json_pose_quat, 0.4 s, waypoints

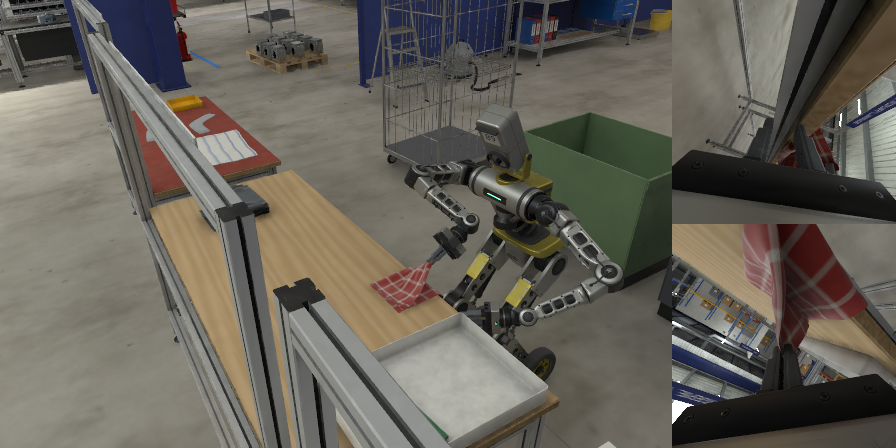R 506 101 904, 93 10 -35, -33 64 -70, 3. L 497 265 752, 74 -66 -14, 17 -2 99, 30. Base. Camera 1518 1266 1977, -42 -75 -51, -86 51 -6
{"right": {"position": [0.506, 0.101, 0.904], "rotation": [0.531, -0.374, 0.732, -0.206], "gripper": 0.003}, "left": {"position": [0.497, 0.265, 0.752], "rotation": [0.612, 0.671, 0.344, 0.238], "gripper": 0.030}, "base": [0.000, 0.000, 0.000]}

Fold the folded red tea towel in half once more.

{"right": {"position": [0.512, 0.080, 0.920], "rotation": [0.526, -0.292, 0.783, -0.156], "gripper": 0.000}, "left": {"position": [0.497, 0.265, 0.751], "rotation": [0.611, 0.672, 0.344, 0.239]}}
